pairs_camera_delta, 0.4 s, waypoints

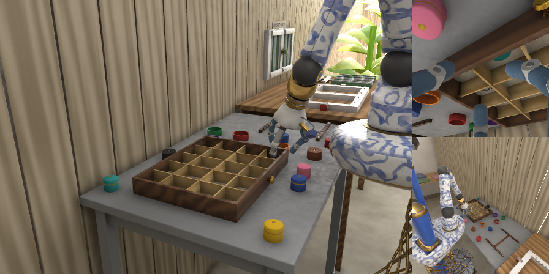R 220 29 1029, -15 78 60, -98 -17 -2, 61, tips 0 -39 147, 33 20 147, -33 19 147. Base. Camera 458, -2 -95 -32

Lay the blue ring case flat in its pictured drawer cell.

position x=+0 y=+0 z=+0 rotation rx=+0.1 ry=+0.0 rz=+0.0 grip=-1 thumb thumb_x=+0 thumb_y=+0 thumb_z=+0 index index_x=+0 index_y=+0 index_z=+0 middle middle_x=+0 middle_y=+0 middle_z=+0 | base forward=-35 left=+47 turn_left=+0.0
